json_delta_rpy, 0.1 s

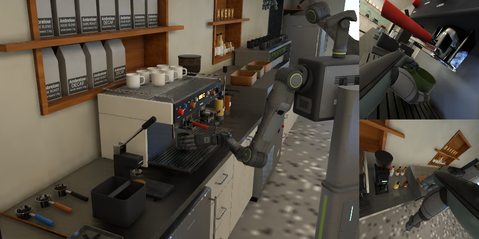R 700 9 883, 0 0 -100, 100 0 0, 114, tips 18 -13 147, 25 124 148, 5 125 149, -15 125 145, -33 123 122. L 494 661 129, 69 69 -24, 64 -73 -27, 74, tips 18 -9 148, 25 -103 149, 5 -99 149, -15 -95 145, -33 -98 130. Camera -1355 1319 892, 90 -31 -31, -32 -95 0

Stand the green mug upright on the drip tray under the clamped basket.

{"left": {"position": {"x": -0.2, "y": 0.0, "z": -3.1}, "grip": 0.52}}
